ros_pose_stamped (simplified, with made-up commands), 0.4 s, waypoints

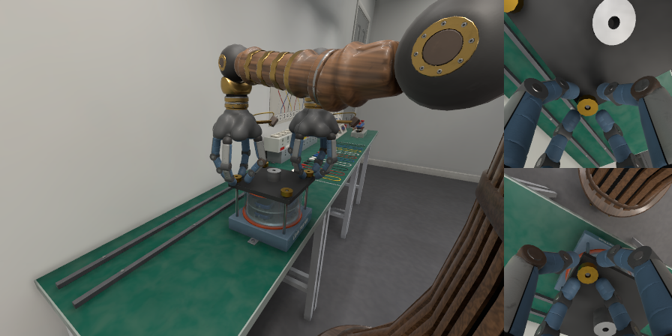R 357 -74 970, -1 0 -100, 27 96 -1, 40, tips 0 -30 179, 30 0 179, 0 30 179, -30 0 179. L 508 78 970, 0 1 -100, -97 -23 0, 41, tips 0 31 178, 30 0 179, 0 -30 179, -30 0 178. Camera 155 545 1205, 51 -79 -34, -84 -55 1
right_pose: {position: {x: 0.3565, y: -0.0738, z: 0.9703}, orientation: {x: -0.139, y: -0.990, z: 0.002, w: 0.004}}
right_gripper: {position: 0.0403}
right_thumb: {thumb_x: 0.0000, thumb_y: -0.0298, thumb_z: 0.1786}
right_index: {index_x: 0.0300, index_y: -0.0003, index_z: 0.1788}
right_middle: {middle_x: 0.0002, middle_y: 0.0301, middle_z: 0.1788}
right_ring: {ring_x: -0.0302, ring_y: -0.0002, ring_z: 0.1793}
left_pose: {position: {x: 0.5079, y: 0.0782, z: 0.9698}, orientation: {x: -0.785, y: 0.619, z: 0.002, w: 0.003}}
left_gripper: {position: 0.0407}
left_thumb: {thumb_x: 0.0000, thumb_y: 0.0307, thumb_z: 0.1783}
left_index: {index_x: 0.0300, index_y: 0.0000, index_z: 0.1787}
left_middle: {middle_x: 0.0001, middle_y: -0.0296, middle_z: 0.1787}
left_ring: {ring_x: -0.0295, ring_y: 0.0002, ring_z: 0.1784}

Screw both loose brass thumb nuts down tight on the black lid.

right_pose: {position: {x: 0.3567, y: -0.0740, z: 0.9698}, orientation: {x: 0.249, y: -0.969, z: 0.001, w: 0.003}}
right_thumb: {thumb_x: 0.0000, thumb_y: -0.0291, thumb_z: 0.1787}
right_index: {index_x: 0.0303, index_y: -0.0003, index_z: 0.1789}
right_middle: {middle_x: 0.0002, middle_y: 0.0298, middle_z: 0.1785}
right_ring: {ring_x: -0.0301, ring_y: -0.0001, ring_z: 0.1793}
left_pose: {position: {x: 0.5082, y: 0.0789, z: 0.9696}, orientation: {x: -0.960, y: 0.282, z: -0.001, w: 0.004}}
left_gripper: {position: 0.0409}
left_thumb: {thumb_x: 0.0000, thumb_y: 0.0303, thumb_z: 0.1783}
left_index: {index_x: 0.0298, index_y: -0.0003, index_z: 0.1788}
left_middle: {middle_x: 0.0000, middle_y: -0.0290, middle_z: 0.1784}
left_ring: {ring_x: -0.0291, ring_y: 0.0002, ring_z: 0.1781}
